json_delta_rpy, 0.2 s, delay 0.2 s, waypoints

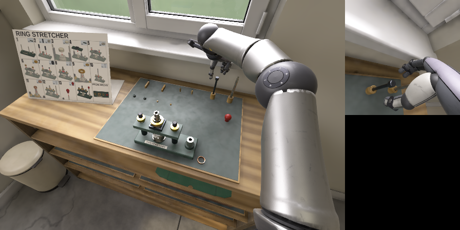R 644 -319 951, -1 0 -100, 35 -94 0, 54, tips 13 6 104, 20 73 105, 5 73 105, -8 34 55. Base. Head -12 49. Camera 128 -18 1337, 65 -14 -75, -21 -98 0

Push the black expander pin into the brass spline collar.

{"arm": {"position": {"x": 3.0, "y": -3.9, "z": -3.4}, "rotation": {"roll": -0.1, "pitch": -0.5, "yaw": 0.3}, "grip": 0.68, "thumb": {"thumb_x": 0.1, "thumb_y": 0.1, "thumb_z": 0.0}, "index": {"index_x": -0.1, "index_y": -0.4, "index_z": -0.1}, "middle": {"middle_x": 0.0, "middle_y": 0.2, "middle_z": 0.0}, "ring": {"ring_x": 0.0, "ring_y": -0.2, "ring_z": 0.2}}, "base": {"forward": -0.5, "left": -0.7, "turn_left": 0.0}, "head": {"pan": -0.2, "tilt": 0.0}}
